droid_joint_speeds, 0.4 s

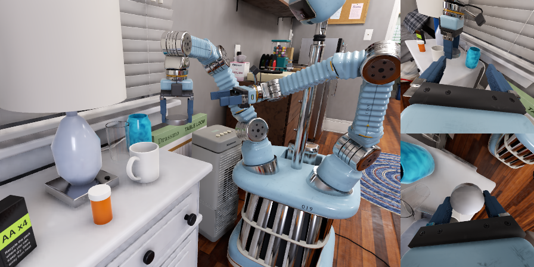R joints 38 13 50 81 -29 94 -27, 469 -315 800, 1 0 -100, -60 80 0, 72. L joints -31 27 53 124 54 -58 118, 313 -251 847, 72 -69 -11, -69 -72 0, 94. Torso joints 230. Camera 1058 130 1014, -80 -49 -34, -53 85 2

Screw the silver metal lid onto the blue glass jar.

[0.38, -0.08, 0.12, -0.14, 0.02, 0.09, -1.83, 0.34, -0.28, 0.76, -0.31, -0.42, -0.49, -0.26, 0.07, 0.00, 0.000]
